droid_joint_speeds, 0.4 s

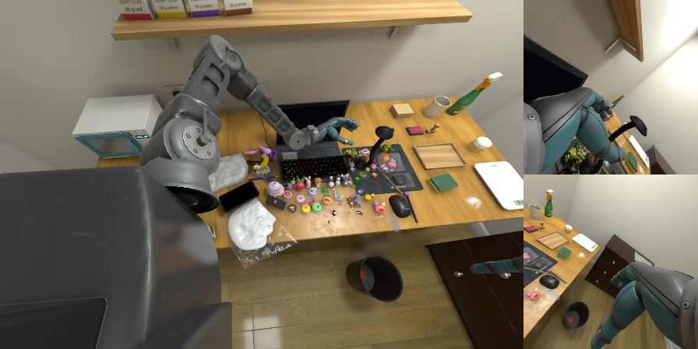R joints 97 13 -84 83 -119 85 -111, 609 38 389, 0 0 -100, 100 0 0, 96, tips 15 -12 123, 21 106 124, 4 106 125, -13 107 122. L joints 40 85 -86 102 119 51 52, 540 499 200, 89 -45 -10, -46 -89 -6, 68, tips 15 -6 124, 21 -88 125, 4 -88 125, -12 -89 122. Torso joints 366. Base. Camera 164 63 760, 3 46 -89, 100 -7 0

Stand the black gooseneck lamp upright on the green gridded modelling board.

[0.00, 0.00, 0.00, 0.00, 0.00, 0.00, 0.01, 0.00, 0.000, 0.000, 0.000, 0.000, 0.000, 0.000, 0.000, 0.000, 0.000, 0.000, 0.000, 0.000, 0.00, -0.83, 0.13, -0.98, 0.04, 0.21, 0.29, 0.30, 0.000, 0.000, 0.000, 0.000, 0.000, 0.000, 0.000, 0.000, 0.000, 0.000, 0.000, 0.000, 0.000, 0.000, 0.000, 0.000]
